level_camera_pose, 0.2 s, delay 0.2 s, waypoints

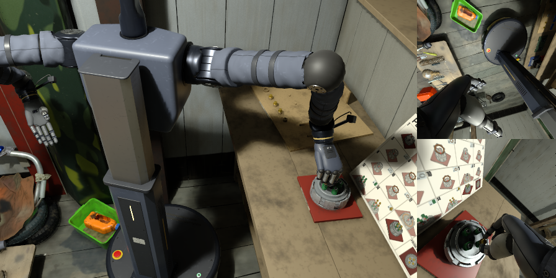R 375 901 763, 0 100 1, 24 1 -97, 4, tips 15 33 125, 15 61 126, 6 44 74, -10 40 66, -22 39 59. L -582 886 993, 59 9 -80, 10 -99 -4, 96, tips 15 12 123, 21 -106 124, 4 -106 125, -13 -107 122, -28 -104 102. Base. Camera 1798, 0 69 73, 100 1 0
R594725441500600501524501403004t500500500i500500500m500500500r500500500l500500500 L355721498559509420510401496096t500500500i500500500m500500500r500500500l500500500 B500500500

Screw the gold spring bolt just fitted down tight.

R594725441500600501515501401000t501509497i501493499m500500499r500501499l501501499 L355721498559509420509401496096 B500500501
